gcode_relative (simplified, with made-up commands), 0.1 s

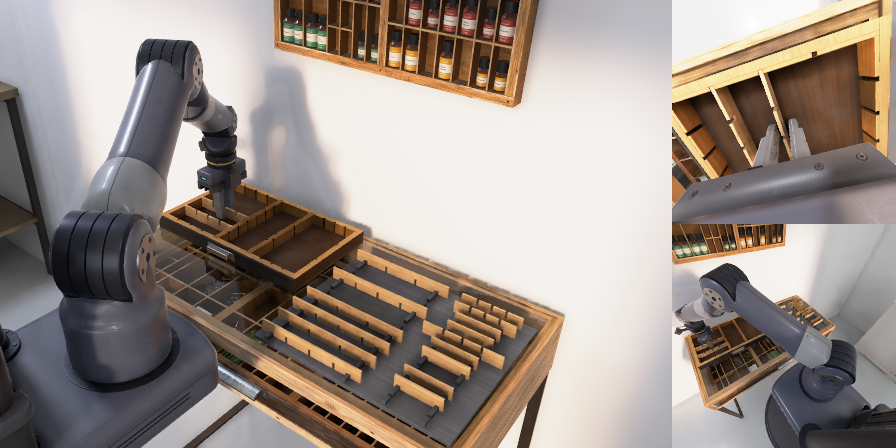R 578 318 21, 0 0 -100, 100 -1 0, 17. Base. Camera -343 -670 780, 70 50 -51, 60 -80 3

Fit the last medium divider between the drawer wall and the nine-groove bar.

G91 G1 X-0.2 Y-0.2 Z0.6 A0.0 B0.0 C0.0 S18.6
